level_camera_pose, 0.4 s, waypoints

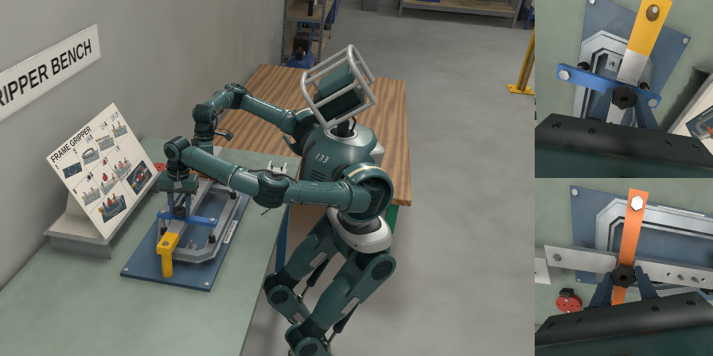R -173 920 1579, 1 100 0, 19 0 -98, 38. L -224 919 1326, 0 100 -2, -100 0 10, 38. Base. Camera 1086, 2 51 86, 100 -5 0
R457730645501600500519500402038 L444730581500600498400500510038 B500500500

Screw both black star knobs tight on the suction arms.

R457730645500600501438501421000 L444730581500600499443501582000
